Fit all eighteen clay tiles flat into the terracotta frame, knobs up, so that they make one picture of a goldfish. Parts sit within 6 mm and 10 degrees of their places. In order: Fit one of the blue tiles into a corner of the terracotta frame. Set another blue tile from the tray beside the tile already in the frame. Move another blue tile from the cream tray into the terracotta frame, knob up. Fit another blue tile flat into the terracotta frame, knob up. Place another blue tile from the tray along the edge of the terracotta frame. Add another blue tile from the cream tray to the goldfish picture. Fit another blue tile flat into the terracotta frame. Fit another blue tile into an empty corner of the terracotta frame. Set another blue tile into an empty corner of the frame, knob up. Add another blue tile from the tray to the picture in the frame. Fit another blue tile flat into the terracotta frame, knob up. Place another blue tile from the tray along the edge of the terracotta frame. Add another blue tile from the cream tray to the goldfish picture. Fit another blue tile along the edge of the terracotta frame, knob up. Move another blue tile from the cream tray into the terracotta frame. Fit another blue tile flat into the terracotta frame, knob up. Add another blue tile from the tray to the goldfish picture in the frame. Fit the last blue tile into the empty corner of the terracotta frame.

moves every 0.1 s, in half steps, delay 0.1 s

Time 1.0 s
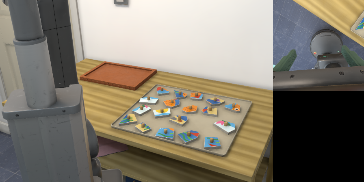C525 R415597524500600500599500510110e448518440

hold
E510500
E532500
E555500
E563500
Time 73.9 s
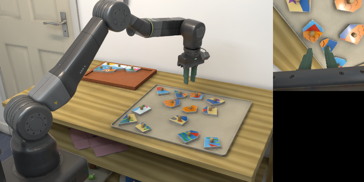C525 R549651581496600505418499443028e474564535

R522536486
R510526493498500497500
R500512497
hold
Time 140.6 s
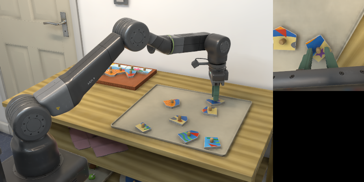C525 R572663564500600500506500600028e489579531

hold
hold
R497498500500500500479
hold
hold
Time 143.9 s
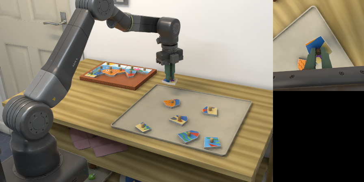C525 R525650592500600500588499548011e459553539

R432498537500538500500
R434498538501538502500
R434498538501540502500
R434498538500540500500
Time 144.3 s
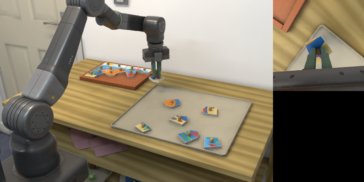C525 R511650601500600500598500520011e451551542

R432498537500538500500
R431498538500538500500
R434496538501540502500
R434498538501540502500
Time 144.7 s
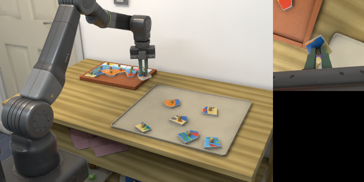C525 R497650610501600500600499491011e443550546

R434498538500538500500
R434498538500538500500
R434498538500540500500
R434498538501540502500
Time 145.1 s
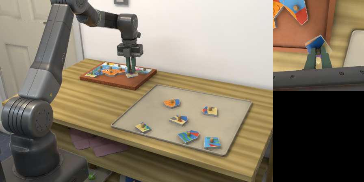C525 R482650618500600500593500462011e436550549

R434498538501538502500
R434498536500538500500
R434498536500540500500
R434498538500540500500
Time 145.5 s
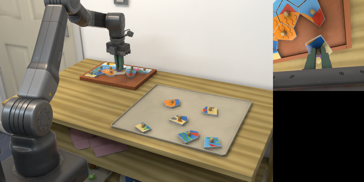C525 R468650627500600500578500437011e429551553

R435500537500538500500
R438502535500538500500
R444506533501538502500
R454522525501536502500
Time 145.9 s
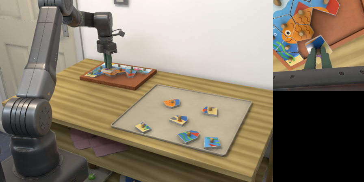C525 R454650635501600499556499417011e422553557

R466536518500532500500
R480534510500522500500
R492524503503512500500
R499510498
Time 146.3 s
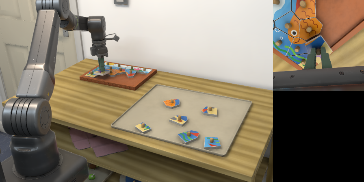C525 R446656640500600499536499407011e419558561

hold
R500496497500500500500
hold
hold
R500502497499500498500
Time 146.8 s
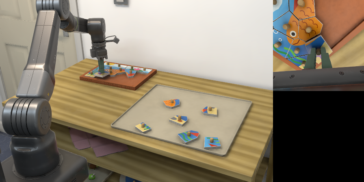C525 R446658640500600500534500406011e418558561

R500506497
R500510497
R500514497
R499514498
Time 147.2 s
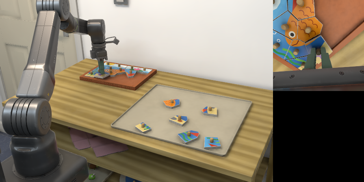C525 R446660640501600499534499406011e418559562

R499512498
R499506498
hold
hold
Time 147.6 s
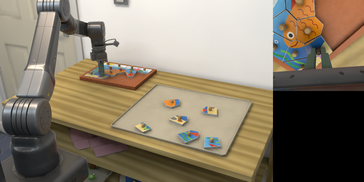C525 R446662640501600500534499406011e418560563

R500498497498500501517
hold
R500500497500500500500
hold
hold
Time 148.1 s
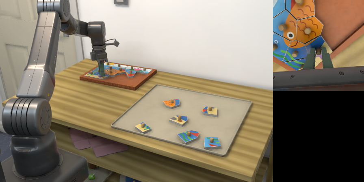C525 R446662640500600499534499406026e418560563

hold
R500488497
R500470497
R507454492500496500500
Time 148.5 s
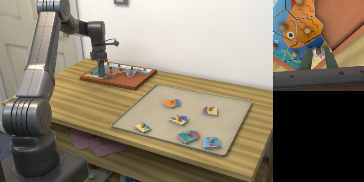C525 R446661640500600499534499406028e418560563

R518446484500488500500
R534450466500478500500
R554466449500472500500
R567482436500468500500
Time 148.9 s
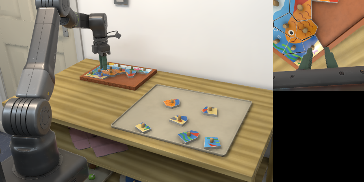C525 R451651635501600499544499410028e420554558

R575494430500466500500
R577498426500466500500
R578498425500466500500
R578498425500468500500
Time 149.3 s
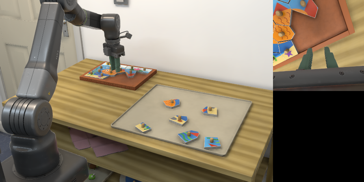C525 R467650620501600499565499424028e427548550

R577500426500468500500
R577498426500466500500
R577498426500466500500
R577498426500466500500
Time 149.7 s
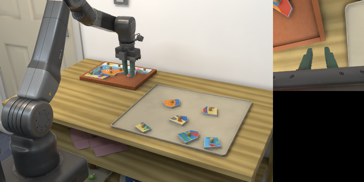C525 R484650605500600500582500443028e435543542

R577500426500466500500
R577500426499468498500
R577498426499468498500
R577498426500466500500
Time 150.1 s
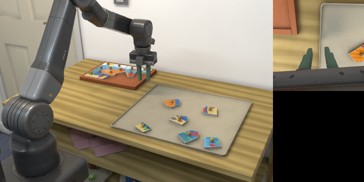C525 R501650589500600500594500465028e443542535

R577498426500466500500
R573502428500466500500
R570506434499466498500
R559518442499468498500
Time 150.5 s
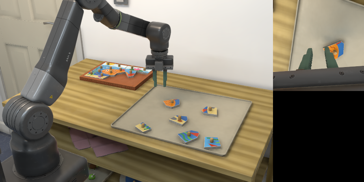C525 R517650573499600500599501490028e452542529

R546534455500472500500
R530540470500478500500
R515532483500486497500
R504518495500492497500
